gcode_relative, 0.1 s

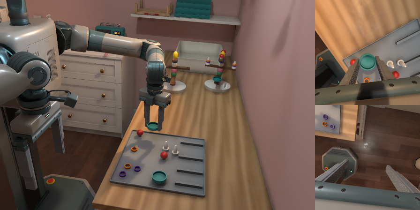R 343 -411 226, 0 0 -100, 0 -100 0, 128. L 546 78 73, 1 0 -100, 94 -35 1, 53. Base. Camera 685 -894 698, -11 88 -47, 99 16 5

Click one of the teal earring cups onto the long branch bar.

T2 G91 G1 X0.5 Y18.7 Z14.3 A-0.1 B-0.1 C0.5 S38.0
